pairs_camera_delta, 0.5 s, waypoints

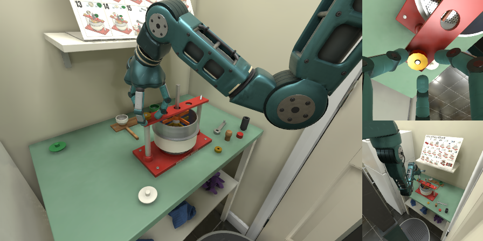R -93 -14 471, -6 84 53, 77 38 -51, 41, tips 0 -31 153, 24 14 152, -24 14 153. Base. Camera 1237, 6 -84 -53

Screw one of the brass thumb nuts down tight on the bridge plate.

position x=-6 y=-6 z=+7 rotation rx=+0.0 ry=+0.2 rz=+0.1 grip=-2 thumb thumb_x=+0 thumb_y=+3 thumb_z=+0 index index_x=+1 index_y=+0 index_z=+0 middle middle_x=+0 middle_y=+0 middle_z=+0 | base forward=+0 left=+0 turn_left=+0.0
